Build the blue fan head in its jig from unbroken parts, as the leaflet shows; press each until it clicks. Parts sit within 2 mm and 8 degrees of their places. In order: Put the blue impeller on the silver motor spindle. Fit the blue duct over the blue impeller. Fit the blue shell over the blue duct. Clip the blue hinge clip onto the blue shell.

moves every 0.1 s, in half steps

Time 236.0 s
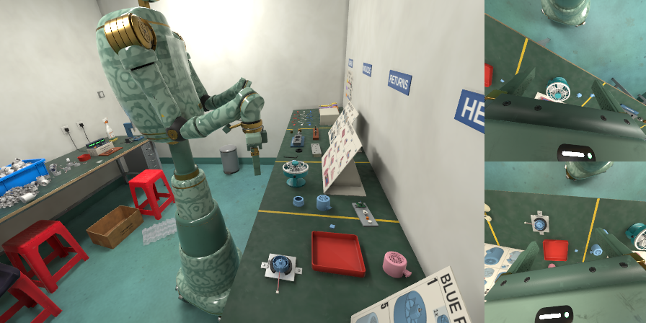C524 R501584423501600499500501600110e434549445 L498583516500600500501500600110e442546560

hold
Re498502489
Re492502474
Re490502468
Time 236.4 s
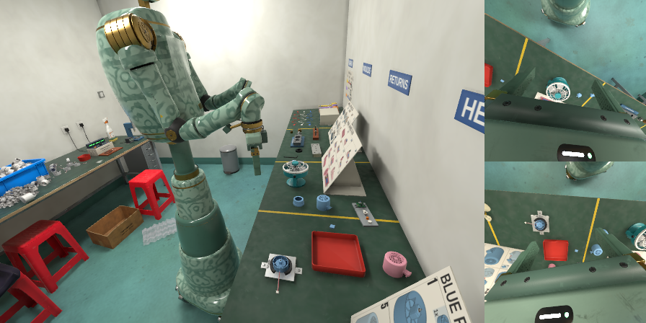C524 R501584423501600499500501600110e434549443 L498583516500600500501500600110e442546560

R498500500
hold
hold
hold
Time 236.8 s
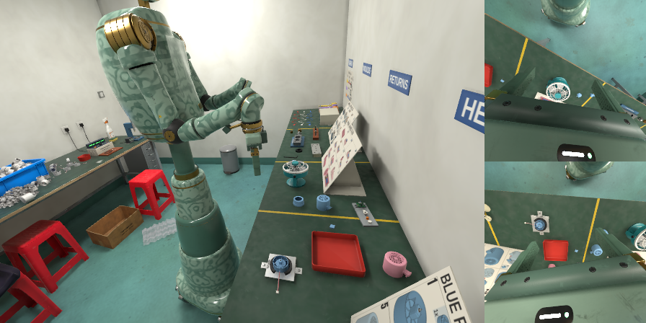C524 R501584423501600499500501600110e433549440 L498583516500600500501500600110e442546560

R500498500 B502502500
B506505500
B511509500
B515513500
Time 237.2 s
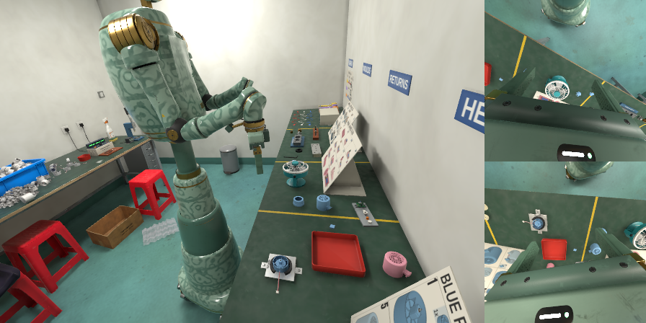C524 R504584425501600500500500600110e436549443 L501583519500600500501500600110e445546563

B520516500
B524519500
B526522500
B528523500
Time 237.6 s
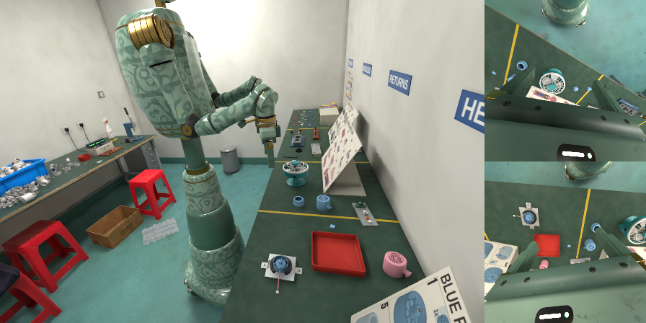C524 R515584434501600500500500600110e445549451 L512583528500600500501500600110e455546571

B529524500
B530525500
B530525500
B528523500
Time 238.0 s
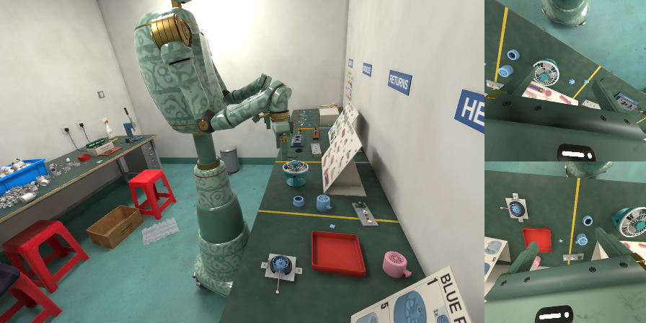C524 R528584445501600499500501600110e458549462 L525583539500600500501500600110e468546582

B526521500
B523519500
B519516500
B515513500
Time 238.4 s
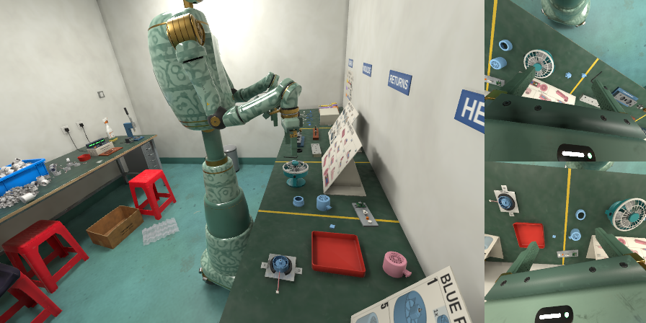C524 R538584453501600499500501600110e469549470 L534583547500600500501500600110e478546590

B510509500
B505504500
hold
hold
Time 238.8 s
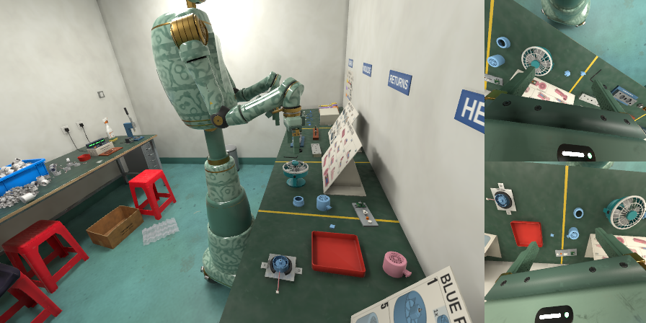C524 R540584455501600499500501600110e471549473 L536583548500600500501500600110e481546592

hold
hold
R503498505500500500487 L504500503500502500492
R509494518 L517500505500518500500
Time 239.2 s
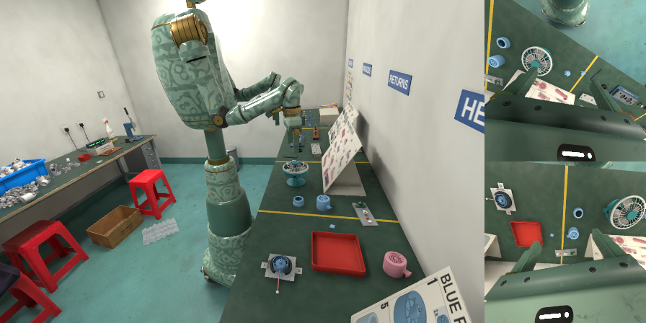C524 R540584455501600500500500600098e472549473 L536583548500600500501500600102e481546592

R518490534500500500474 L535500510500536500489
R529486552 L550500517500552500500
R537482564500500502489 L558500519498560500489
R532482559 L562500519498562500500
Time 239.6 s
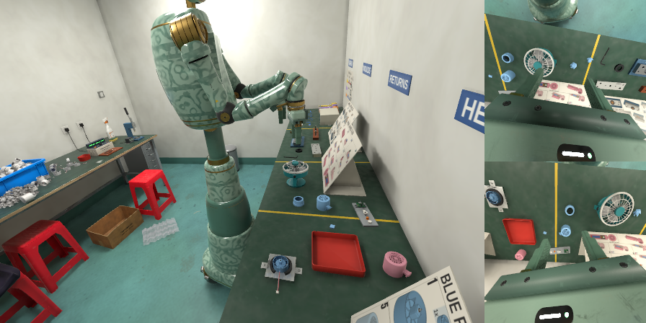C524 R546580467500600500500500600061e477547480 L548583552500600500542500591080e491542597

R523486541e522492514 L562500519500564500488
R511494520e511498498 L560500519500564500500
Re503500496 L558500515498564500489
L558500517498564498500
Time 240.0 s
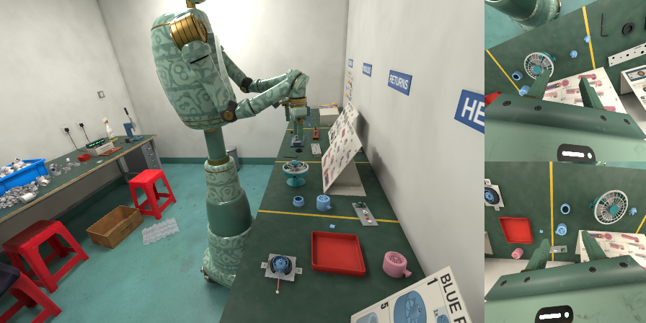C524 R548579471500600499500501600061e480546482 L560584556499600500576501566057e502535599

L558500519498562498493
L550500517500552498500
L538498513500540498500
L521498506500524500500
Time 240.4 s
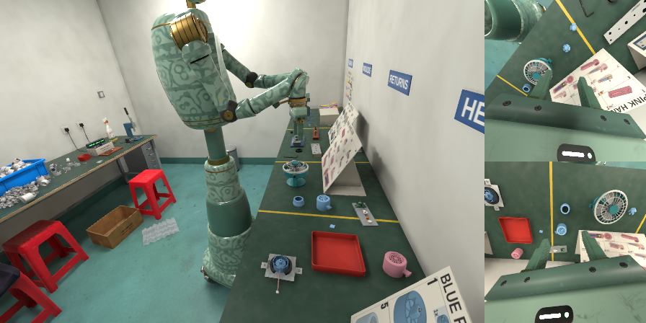C524 R549579471500600500500500600061e480546481 L571584560500600500595500532050e510528599

R498498500
hold
hold
hold
hold
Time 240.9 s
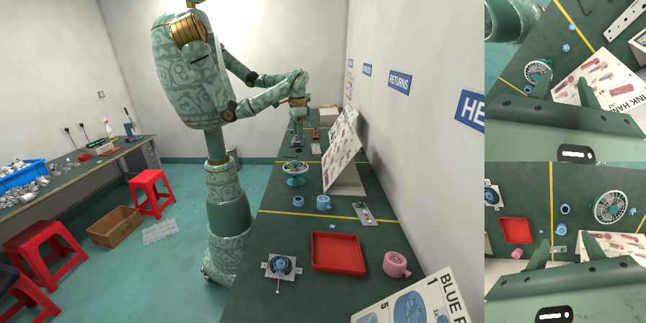C524 R548579471500600500500500600061e480546482 L572583560499600500596500528050e510527599

R500502500 L500502500
R500508500e500508498 L498508500e496512497
R498516500e500516500 L498516500e496522497
R498524500e502526502 L500524500e498528500
